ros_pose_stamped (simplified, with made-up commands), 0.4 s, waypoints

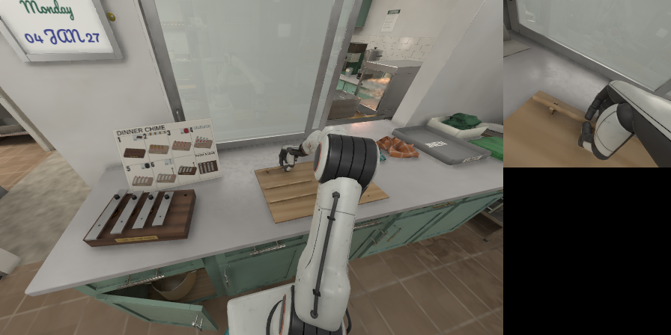R 717 -198 943, 2 21 -98, 100 2 3, 0, tips 24 52 154, 26 78 156, 9 61 96, -14 57 87, -30 57 78. Base. Camera 25 137 1563, 75 -17 -64, -21 -98 0
pose: {position: {x: 0.7170, y: -0.1982, z: 0.9430}, orientation: {x: -0.696, y: -0.710, z: -0.085, w: 0.066}}
gripper: {position: 0.0000}
thumb: {thumb_x: 0.0243, thumb_y: 0.0523, thumb_z: 0.1539}
index: {index_x: 0.0262, index_y: 0.0776, index_z: 0.1560}
middle: {middle_x: 0.0093, middle_y: 0.0613, middle_z: 0.0965}
ring: {ring_x: -0.0137, ring_y: 0.0570, ring_z: 0.0865}
little: {little_x: -0.0297, little_y: 0.0570, little_z: 0.0775}
base: {forward: 0.0000, left: 0.0000, turn_left: 0.000}

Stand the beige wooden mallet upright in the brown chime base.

pose: {position: {x: 0.7171, y: -0.1979, z: 0.9461}, orientation: {x: -0.696, y: -0.710, z: -0.085, w: 0.066}}
thumb: {thumb_x: 0.0257, thumb_y: 0.0631, thumb_z: 0.1496}
index: {index_x: 0.0275, index_y: 0.0681, index_z: 0.1510}
middle: {middle_x: 0.0093, middle_y: 0.0614, middle_z: 0.0914}
ring: {ring_x: -0.0142, ring_y: 0.0584, ring_z: 0.0814}
little: {little_x: -0.0302, little_y: 0.0586, little_z: 0.0732}
